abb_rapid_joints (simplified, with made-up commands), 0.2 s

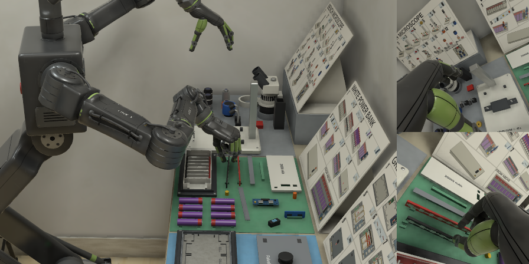R joints 68 36 -81 113 30 -95 91, 507 -143 839, 9 -4 -100, 94 -33 9, 4, tips 15 33 125, 15 60 126, 6 44 75, -10 40 66, -22 39 59. L joints 113 28 -80 101 78 -95 71, 490 69 1116, 0 0 -100, -100 0 0, 96, tips 15 12 123, 21 -106 124, 4 -106 125, -13 -107 122, -28 -104 102. Torso joints 354. Base. Camera 112 -1842 1743, 16 89 -43, 98 -17 1
T_ROB_R: MoveAbsJ [68.2,36.4,-80.9,112.9,29.8,-95.2,90.8], v10, fine, tool0;
T_ROB_R: g_MoveTo 4.5;
T_ROB_R: Set_thumb [14.5,32.6,124.5];
T_ROB_R: Set_index [15.5,60.3,125.8];
T_ROB_R: Set_middle [6.4,43.8,74.6];
T_ROB_R: Set_ring [-10.0,40.2,66.1];
T_ROB_R: Set_little [-21.7,39.1,59.3];
T_ROB_L: MoveAbsJ [112.6,28.5,-80.2,100.9,78.1,-95.1,70.8], v10, fine, tool0;
T_ROB_L: g_MoveTo 96.0;
T_ROB_L: Set_thumb [15.1,12.0,123.1];
T_ROB_L: Set_index [21.1,-105.7,124.2];
T_ROB_L: Set_middle [4.0,-106.2,125.3];
T_ROB_L: Set_ring [-12.5,-106.9,121.5];
T_ROB_L: Set_little [-28.1,-104.4,102.2];
Set_torso [354.2];
Set_base [0.0,0.0,0.0];

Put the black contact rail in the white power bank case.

T_ROB_R: MoveAbsJ [66.8,36.0,-81.5,112.2,28.2,-94.5,91.5], v30, fine, tool0;
T_ROB_R: g_MoveTo 4.3;
T_ROB_R: Set_thumb [14.5,32.4,124.5];
T_ROB_R: Set_index [15.3,60.8,125.8];
T_ROB_R: Set_middle [6.3,43.8,74.3];
T_ROB_R: Set_ring [-10.1,40.3,66.8];
T_ROB_R: Set_little [-21.4,39.1,59.4];
Set_base [0.0,0.1,0.0];
